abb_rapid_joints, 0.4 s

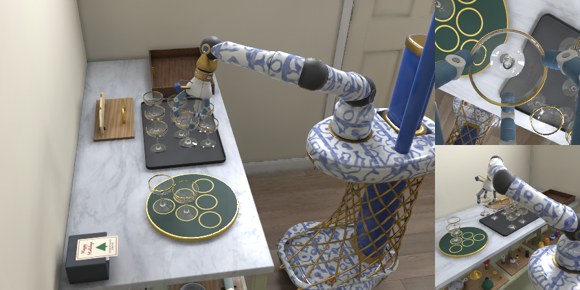R joints -34 59 -84 82 77 81 51, 649 -50 233, 32 12 -94, -12 -98 -16, 71, tips 0 -49 146, 42 25 146, -27 16 146. Torso joints 587. Camera 924 1262 1135, -22 -77 -60, -96 26 1
MoveAbsJ [-33.8,59.3,-84.1,81.8,77.2,81.4,50.8], vmax, fine, tool0;
g_MoveTo 70.6;
Set_thumb [0.0,-49.5,146.4];
Set_index [42.4,25.4,146.3];
Set_middle [-26.6,15.9,145.6];
Set_torso [587.0];

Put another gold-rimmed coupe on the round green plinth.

MoveAbsJ [-34.0,59.4,-79.7,76.5,77.6,84.1,40.3], vmax, fine, tool0;
g_MoveTo 55.8;
Set_thumb [0.0,-40.0,145.6];
Set_index [29.5,16.7,144.6];
Set_middle [-17.0,11.5,142.6];
Set_torso [584.9];
